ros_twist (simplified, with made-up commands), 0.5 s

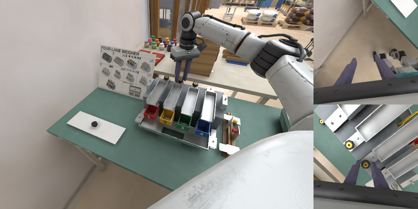R 566 -399 991, 1 0 -100, 10 99 0, 37. L 320 335 1091, 0 0 -100, 1 -100 0, 61. Base. Head -27 46. Camera 141 -37 1361, 61 -32 -72, -46 -89 0

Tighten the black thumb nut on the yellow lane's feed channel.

right_twist: {linear: {x: 0.000, y: 0.000, z: 0.000}, angular: {x: 0.00, y: 0.00, z: -0.01}}
right_gripper: {position: 0.034}
left_twist: {linear: {x: 0.000, y: 0.000, z: 0.000}, angular: {x: 0.00, y: 0.00, z: 0.00}}
left_gripper: {position: 0.061}
cmd_vel: {linear: {x: 0.000, y: 0.000}, angular: {z: 0.000}}
head: {pan: 0.00, tilt: 0.00}
